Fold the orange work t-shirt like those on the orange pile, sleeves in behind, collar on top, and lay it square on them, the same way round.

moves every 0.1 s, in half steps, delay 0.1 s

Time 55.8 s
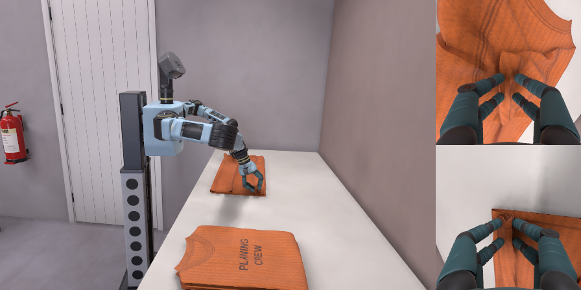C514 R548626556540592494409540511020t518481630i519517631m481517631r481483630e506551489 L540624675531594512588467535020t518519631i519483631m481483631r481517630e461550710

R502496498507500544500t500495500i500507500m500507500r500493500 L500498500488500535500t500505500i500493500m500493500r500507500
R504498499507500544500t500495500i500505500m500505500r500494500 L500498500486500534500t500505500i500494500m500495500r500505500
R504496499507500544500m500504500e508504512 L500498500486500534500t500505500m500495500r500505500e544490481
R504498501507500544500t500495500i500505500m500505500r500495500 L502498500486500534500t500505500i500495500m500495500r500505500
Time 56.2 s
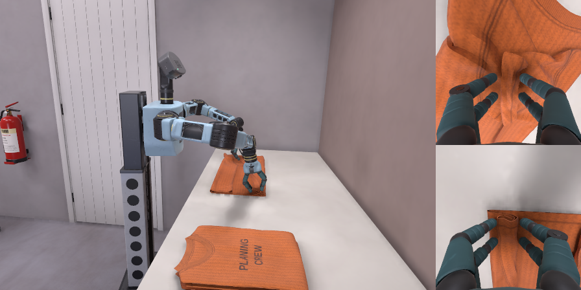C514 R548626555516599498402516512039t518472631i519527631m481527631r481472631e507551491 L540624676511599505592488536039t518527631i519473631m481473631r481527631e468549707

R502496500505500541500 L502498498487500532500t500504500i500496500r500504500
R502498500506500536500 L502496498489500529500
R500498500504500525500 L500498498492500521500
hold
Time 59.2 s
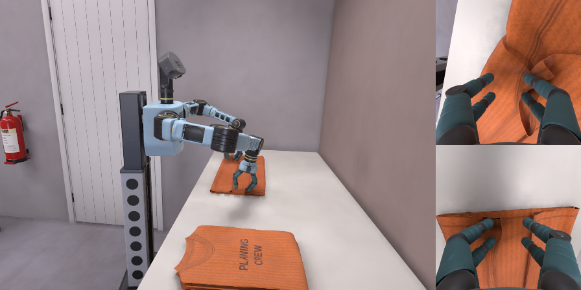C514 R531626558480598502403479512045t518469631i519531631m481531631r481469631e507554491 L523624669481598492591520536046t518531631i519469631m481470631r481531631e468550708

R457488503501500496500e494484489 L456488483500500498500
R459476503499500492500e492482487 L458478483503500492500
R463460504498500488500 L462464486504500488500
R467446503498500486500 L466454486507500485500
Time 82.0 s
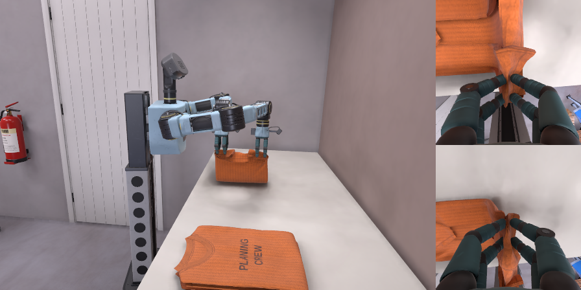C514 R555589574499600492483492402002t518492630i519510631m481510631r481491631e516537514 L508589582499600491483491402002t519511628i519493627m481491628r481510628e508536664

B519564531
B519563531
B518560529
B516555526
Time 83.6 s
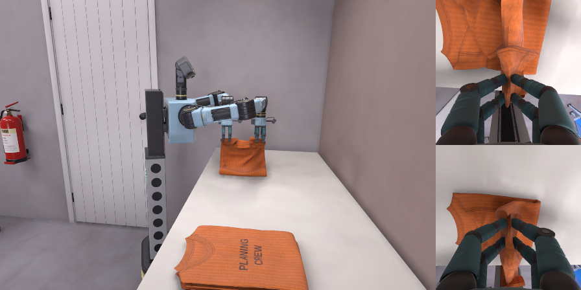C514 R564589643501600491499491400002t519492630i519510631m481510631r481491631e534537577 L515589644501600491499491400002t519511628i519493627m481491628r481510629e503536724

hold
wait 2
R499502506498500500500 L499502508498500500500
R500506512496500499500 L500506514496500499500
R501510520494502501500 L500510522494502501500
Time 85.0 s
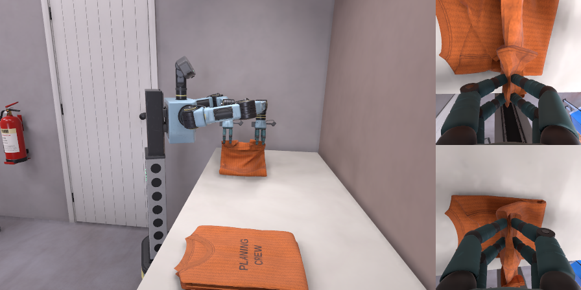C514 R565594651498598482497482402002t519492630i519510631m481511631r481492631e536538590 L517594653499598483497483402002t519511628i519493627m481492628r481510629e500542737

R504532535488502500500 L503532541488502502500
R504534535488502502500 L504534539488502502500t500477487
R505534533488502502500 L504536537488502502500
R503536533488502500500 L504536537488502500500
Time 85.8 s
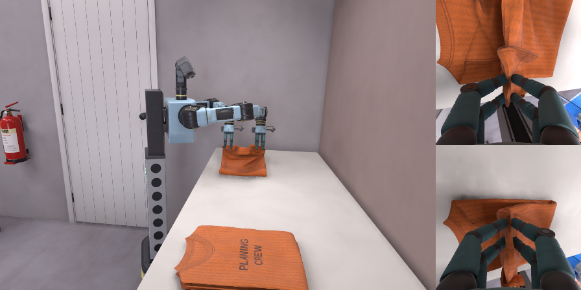C514 R567605661496595470495470405002t519492630i519510631m481511632r481492631e536544609 L519605665497595470495470405002t519511628i519493627m481492628r481510629e491552752

R502540525490502500500 L503540529490502500500r500465474
R502538525490502498500 L504540527490502500500
R502538523492502499500 L502540525492502501500m500533476
R503538521492502499500 L502538523492502501500
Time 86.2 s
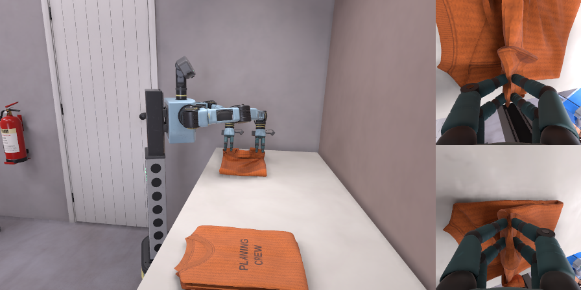C514 R568611666495593465493465407002t519492630i519511631m481511632r481492631e533548618 L520611669496594465494465407002t519511629i519493627m481492628r481510629e487556756

R501536516492502499500 L501536518492502499500
R502534514492502499500 L501534518492502499500
R500530514494500499500m500459467 L502532514492502499500
R500528512494500499500 L500528514
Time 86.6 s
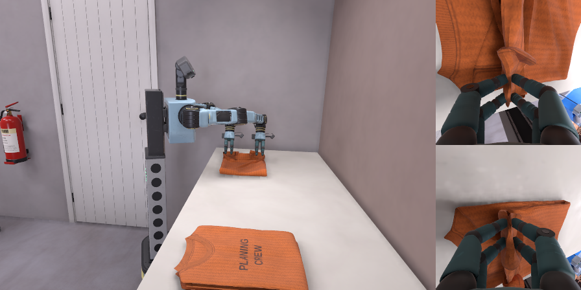C514 R568617669495592461492460408002t519492630i519511631m481511632r481492631e529553627 L520617673495592461493461408002t519511629i519493627m481492628r481510629e483559759

R498524510 L500524510494500501500
R497516506496500499500 L499516506r500464474
L500510502498500500500
hold
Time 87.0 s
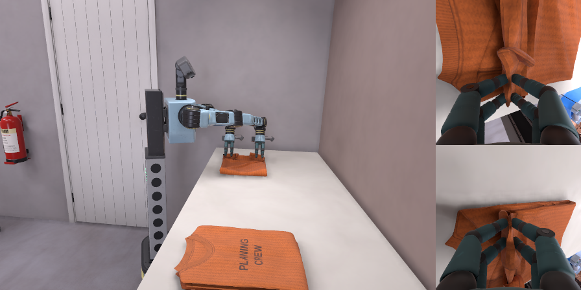C514 R569621671495591458492458410002t518492630i519511631m481511632r481492631e523558636 L520621675495590458493457410002t519511629i519493627m481492628r481510629e481562761

hold
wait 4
L498498498
L499498496
L499498494
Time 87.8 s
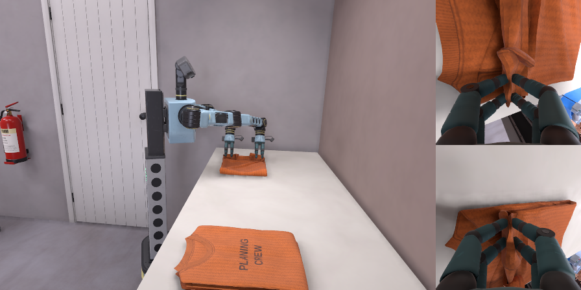C514 R569622671495590458492457410002t518493630i519511631m481511632r481492631e523558636 L520622675495591458492457410002t519511629i519494627m481492628r481510629e481562761

hold
hold
hold
hold
hold
hold
hold
hold
hold
hold
Lt500476486
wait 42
Rt500527483i500460469m500460468r500539469 Lt500477487i500530479m500532477r500465475
Rt500518489i500469480m500469479r500529480 Lt500484492i500521487m500523486r500474484
Rt500502498i500490495m500490494r500507495 Lt500496499i500503499m500505498r500492497
Rt500492501i500505500m500504499r500492500 Lt500505502i500491504m500492503r500505502
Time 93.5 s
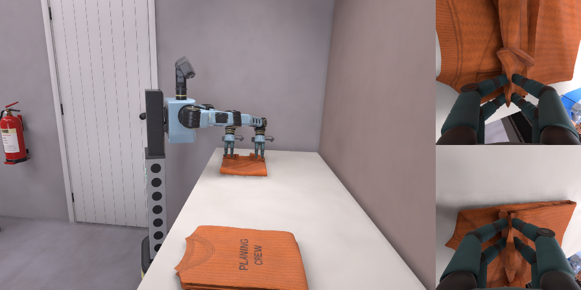C514 R569622671495590458492457410002t519492630i519511631m481511632r481492631e523558636 L520622674495591458492457410002t519511629i519493627m481492628r481510629e481562760

Rt500491501i500507500m500506499r500490500 Lt500506502i500489504m500490503r500507502
Rt500491501i500508500m500507500r500491501 Lt500506502i500489503m500490503r500508502
Rt500496500i500505500m500504500r500495500 Lt500503501i500494501m500495501r500505501
Rt500499500i500501500m500501500r500499500 Li500499500m500499500r500501500
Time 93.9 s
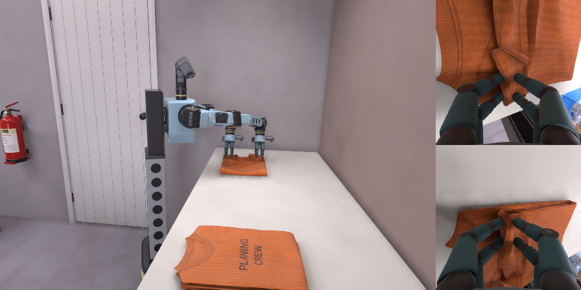C514 R569622671495590458492457410019t519482631i519517631m481517631r481483631e523558636 L520622674495590458492457410019t519517631i519483631m481482631r481517631e481562760

Rt500499500i500502500m500502500r500498500 Lt500502500i500498500m500498500r500502500
R499498496504500501500 L498498498504500501500i500499500
R497498493506500499500t500496500i500504500m500504500r500496500 L498498498506500499500t500504500i500496500m500496500r500504500
R497498493510500500500t500497500 L498498498510500500500i500497500
R497496491512500498500t500495500i500505500m500505500r500495500 L499498496512500498500t500505500i500495500m500495500r500505500
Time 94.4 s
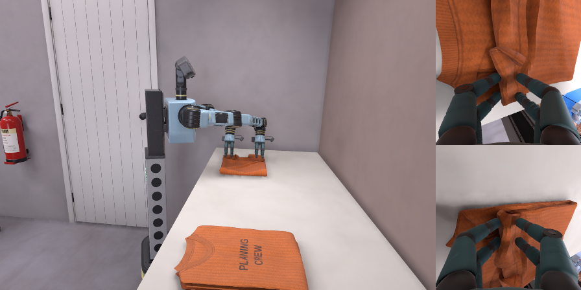C514 R569622671495591459492458409024t519480631i519520631m481520631r481480631e524558635 L520622674495591459492458409024t519520631i519480631m481480631r481520631e481562760

R497496493514500498500i500504500 L499498496514500498500
R497496493516500499500t500495500i500506500m500506500r500494500 L499498496516500499500t500505500i500494500m500494500r500506500
R497496493520500499500t500496500 L497496495519500497500t500504500
R497496491523500498500t500494500i500506500m500506500r500494500 L497496493523500498500t500506500i500494500m500494500r500506500
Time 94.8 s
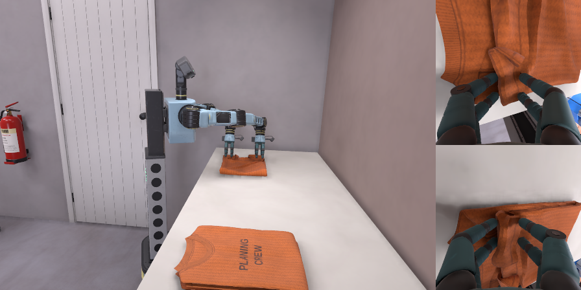C514 R569622671496593465492464407034t519475631i519525631m481525631r481475631e529555627 L521622674496594465492465407035t519525631i519475631m481475631r481525631e484560758

R497496491527500496500 L497496493525500496500
R495494491529502497500t500494500i500506500m500506500r500494500 L497496493529500497500t500506500i500494500m500494500r500506500
R495494491529502497500t500496500 L499496494529500497500t500504500e536470463
R495494493529500497500t500495500i500506500m500506500r500494500 L499496494529500497500t500505500i500494500m500494500r500507500
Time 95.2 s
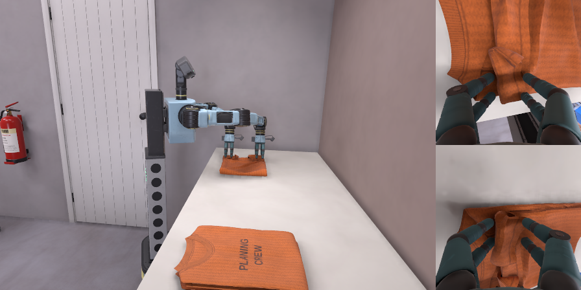C514 R569621670498597477491477403046t519468631i519531631m481531631r481469631e534553616 L520621674497597477491476403047t519532631i519469631m481469631r481531631e488558754

R497496493529500497500m500505500 L499496494529500497500
R497496493527500496500t500494500i500506500m500506500r500494500 L499496496527500496500t500506500i500494500m500494500r500506500
R497496493525500498500i500505500m500505500 L497496495525500496500
R497496493523500498500t500494500i500507500m500506500r500494500 L499496496523500496500t500506500i500494500m500494500r500506500
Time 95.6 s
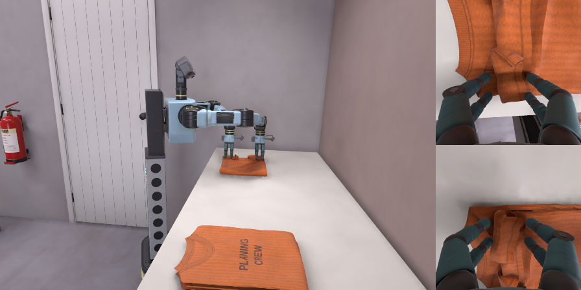C514 R568621669500600492491492401058t519463631i519537631m481537631r481463631e537552606 L520621673499600491491491401058t519537631i519463631m481463631r481537631e494554748

R497496495518500499500i500505500 L497496495519500497500
R499496496516500499500 L498498498515500496500
L498498498511500498500
hold
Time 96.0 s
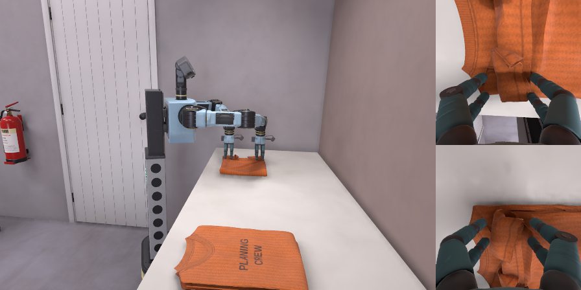C514 R568620669500600502491502400069t519457631i519542631m481542631r481458631e537552599 L520620673500600502491502400069t519543631i519458631m481458631r481542631e497552743

hold
hold
hold
hold
hold
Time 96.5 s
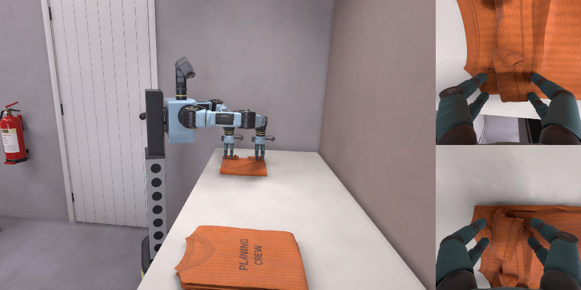C514 R568620669501600505491505401070t518457631i519543631m481542631r481458631e537552597 L520620673501600505491505401069t519543631i519458631m481458631r481542631e498551742

R496500497 L496500501
hold
hold
R498500498
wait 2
R493496491509500497500 L501498492510500500500
R487496484519500497500 L504496487519500497500
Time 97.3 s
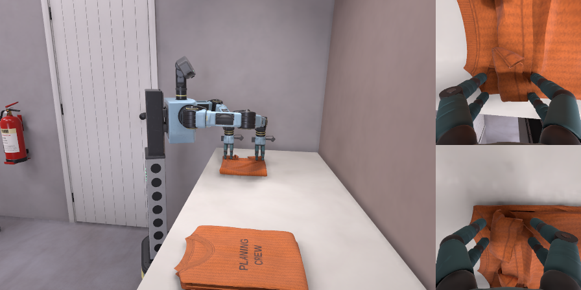C514 R568620669501600505491505401070t518457631i519543631m481542631r481458631e537552597 L520620673501600505491505401069t519543631i519458631m481458631r481542631e498551742

R485498479527500496500 L503500482527500496500
R489504482531500497500 L503504482531500495500
R495506495529500497500 L501504496529500497500
R498504512525500498500 L500504510525500496500
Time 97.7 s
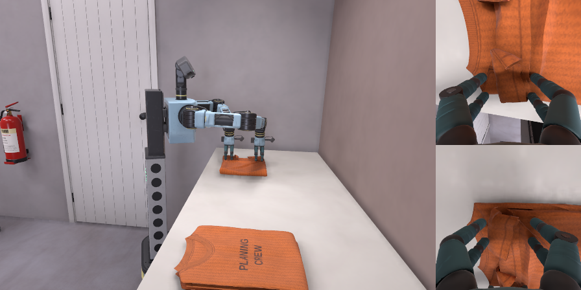C514 R567620666502599516491516402070t518457631i519543631m481542631r481458631e537553588 L521621671502599516491516402070t519543631i519458631m481458631r481542631e501550735

R502500527521500497500 L502500527519500497500
R502496537516500499500 L502498537517500497500
R503498541514500498500 L503498543514500498500
R503498543512500498500 L503498545514500498500
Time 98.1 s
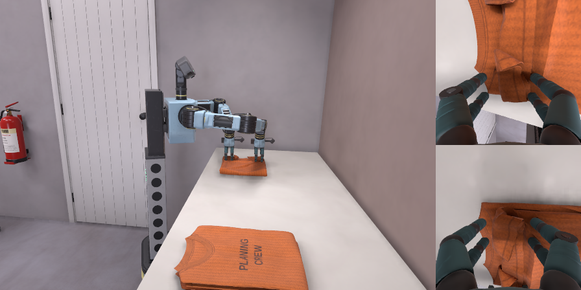C514 R567621670503596529491529405070t519457631i519543631m481542631r481458631e537556585 L521621675504596529492529405070t519543631i519458631m481458631r481543631e503548731

R505498545511500498500 L504498547
R504498549 L504498547
R504500549 L504500549
R502500551 L504502549
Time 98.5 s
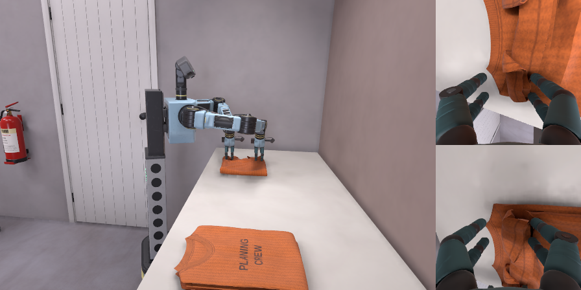C514 R568621676504594533492533406070t519457631i519543631m481543631r481458631e537557588 L522621681504594533492533406070t519543631i519458631m481458631r481543631e502547734

R502502549 L504504549
R504504549 L504504547
R504504547 L504504547
R504506547 L504504549
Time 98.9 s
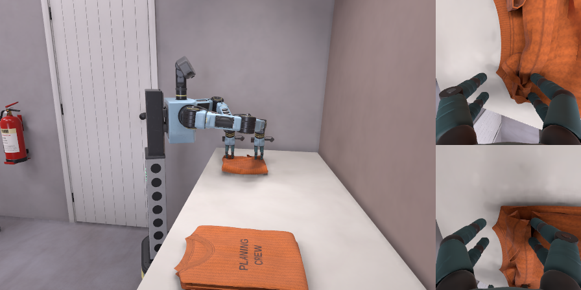C514 R569621684504594533492534406070t518457631i519543631m481543631r481458631e537557595 L523621688504594533492534406070t519543631i519458631m481458631r481543631e499547740

R504504547 L504506549
R504506549 L504506549
R504504549m500500501 L504506547
R504504549 L504504547
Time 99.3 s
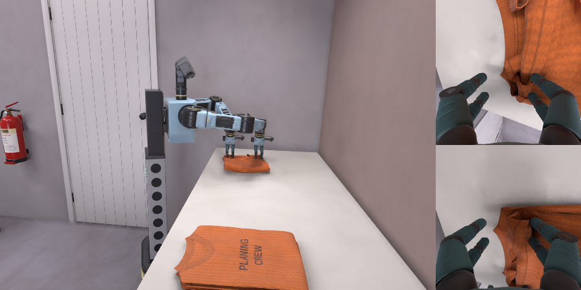C514 R570622692504594533492534406070t518457631i519543631m481543631r481458631e536559606 L524622697504594533492534406070t519543631i519458631m481458631r481543631e495546747

R504502547 L504502547
R504500547m500499500 L504500549
R505498545 L504498547
R505494545i500499500m500498500 L505494545
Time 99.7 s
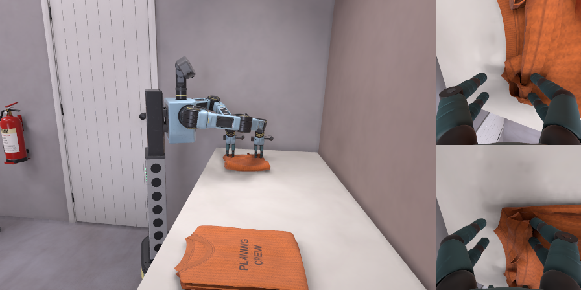C514 R571623699504594533492534406070t518457631i519543631m481544632r481458631e534559612 L525623703504594533492534406070t519543631i519458631m481458631r481543631e492546750

R503482541 L503482541
R502468537 L504468537r500500499
R502450527496500499500 L502452527496500499500
R499438516492500501500 L501440516492500501500
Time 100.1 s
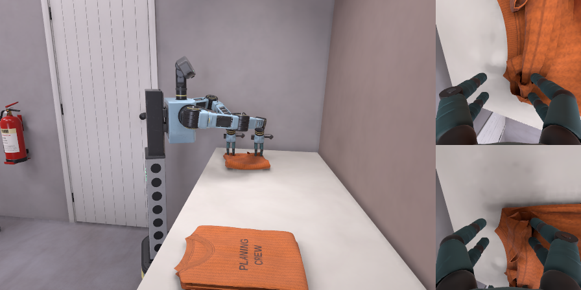C514 R572620706504594533492534406070t518457631i519543631m481543631r481458631e531558622 L526620711504594533492533406070t519543631i519458631m481458631r481543631e487544756

R498432502486500502500m500499499 L500432502486500502500
R496434489482500501500 L497436491483500503500
R496452485m500501500 L496452487486500502500r500500501
R496472487490500500500m500501500
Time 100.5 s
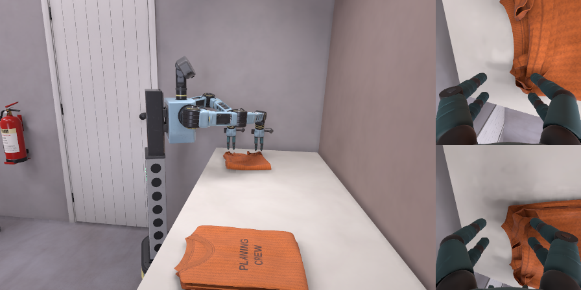C514 R572612707503596528492528404070t518457631i519543631m481542631r481458631e529554627 L526612712504596528492528404070t519543631i519458631m481458631r481543631e483541759

L497488493
hold
hold
hold
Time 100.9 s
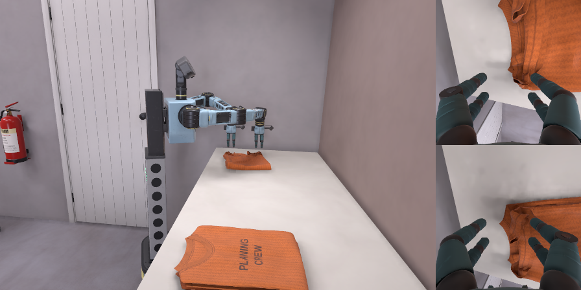C514 R572608706503597523491524403070t518457631i519543631m481543631r481458631e529552628 L526608711503597524492524403070t519543631i519458631m481458631r481543631e482541760

hold
hold
R499498496 L501498496
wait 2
R497498495
hold
